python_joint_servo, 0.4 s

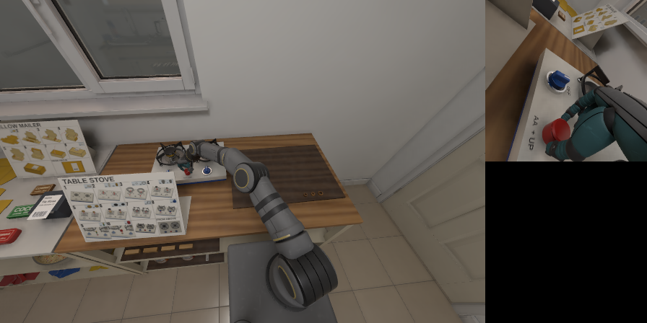R joints -18 72 34 46 -13 37 -35, 565 390 87, 0 0 -100, 43 90 0, 21, tips 12 16 105, 13 61 105, 6 37 59. Torso joints 584. Base. Head -6 49. Camera 18 152 754, 66 -7 -75, -10 -100 0
arm.servo_j([-0.307, 1.264, 0.602, 0.796, -0.231, 0.639, -0.616])
arm.gripper.move(0.021)
arm.move_thumb(0.012, 0.016, 0.105)
arm.move_index(0.013, 0.061, 0.105)
arm.move_middle(0.006, 0.037, 0.059)
torso.move(0.584)
base.move(0.000, 0.000, 0.000)
head.move(-0.099, 0.851)

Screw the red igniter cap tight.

arm.gripper.move(0.007)
arm.move_thumb(-0.004, 0.026, 0.104)
arm.move_index(0.027, 0.052, 0.105)
